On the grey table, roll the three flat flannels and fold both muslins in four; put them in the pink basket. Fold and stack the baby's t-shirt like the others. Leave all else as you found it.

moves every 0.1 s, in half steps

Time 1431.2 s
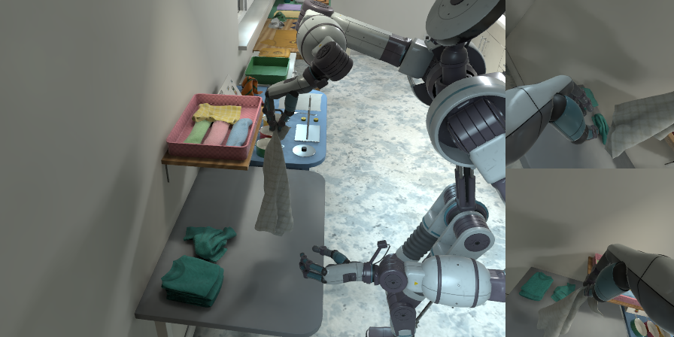C534 R517653540482598494408485536000t521549654i530564655m506561654e555604650 L545747500436509577576491564033t521469653i530415655m506415655e709725452

R493494484500518500500e497462458 L498508498508492499500
R495494484500518500500e497464458 L500508498510492501500
R493496484500520500500e497468458 L500510500510492501500
R493492482500518500500e501462456 L498508500508492501500
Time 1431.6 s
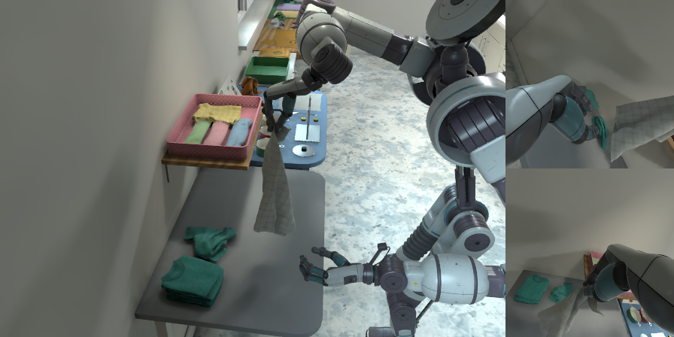C534 R515652537482598496413486548000t521549654i530564655m506561654e554597642 L544748500432504574573487568033t521469653i530415655m506415655e711728460

R493492484500518498500e501466458 L498508500508494499500
R495496484500518498500e501468458 L500510498508494499500
R495494484500520498500e501470458 L498510498510492501500
R493492484500520500500e503468458 L498508500510492501500
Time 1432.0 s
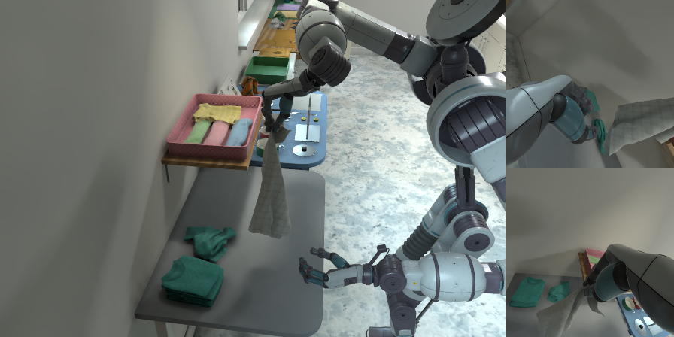C534 R514651534483598499420487559000t521549654i530564655m506561654e555590633 L544750500429499570569483570033t521469653i530415655m506415655e712730468

R493496484500518498500e503472458 L500510500508492499500
R493494484500518500500e505472460 L500510500508492499500
R495492484500518500500e505474458 L498508500508492501500
R495494484500520500500e507472457 L498510500510492501500
